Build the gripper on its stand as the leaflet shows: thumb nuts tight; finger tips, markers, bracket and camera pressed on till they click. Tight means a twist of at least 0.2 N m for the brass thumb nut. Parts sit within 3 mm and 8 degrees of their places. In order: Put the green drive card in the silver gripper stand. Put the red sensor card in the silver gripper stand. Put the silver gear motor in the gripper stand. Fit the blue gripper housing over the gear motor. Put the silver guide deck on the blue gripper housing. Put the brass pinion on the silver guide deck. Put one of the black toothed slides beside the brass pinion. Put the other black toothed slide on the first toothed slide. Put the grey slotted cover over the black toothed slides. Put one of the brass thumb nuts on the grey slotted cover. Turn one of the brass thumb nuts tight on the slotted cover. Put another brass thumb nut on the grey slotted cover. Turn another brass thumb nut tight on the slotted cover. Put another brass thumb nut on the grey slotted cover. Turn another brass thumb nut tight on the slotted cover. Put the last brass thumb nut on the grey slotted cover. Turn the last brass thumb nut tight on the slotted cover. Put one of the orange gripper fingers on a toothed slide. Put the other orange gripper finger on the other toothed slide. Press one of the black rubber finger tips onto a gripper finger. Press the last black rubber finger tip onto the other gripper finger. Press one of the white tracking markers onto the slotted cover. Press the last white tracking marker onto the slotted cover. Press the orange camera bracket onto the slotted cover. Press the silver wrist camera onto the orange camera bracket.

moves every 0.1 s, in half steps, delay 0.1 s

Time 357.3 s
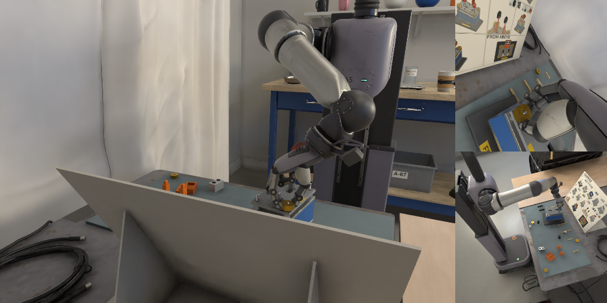C518 R529571387500600500403500524012t507528603i523554605m505550604r491537547e529493445

R501496486498524502500t507528486i502483494m499490495
R501496486498542502500
R501496486498540502500
Rt510524489
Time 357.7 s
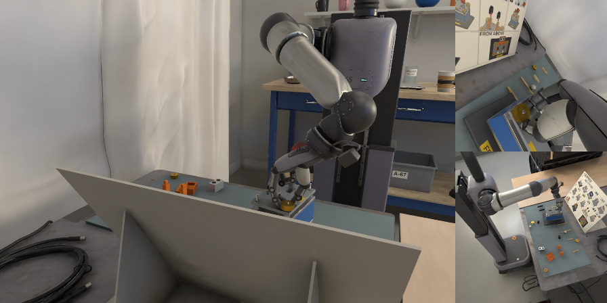C518 R529571388500600501406499535008t505531602i518554605m504547603r491537547e531495444

Rt512523490i498480493m500489495
hold
Rt512524489i497481493
hold
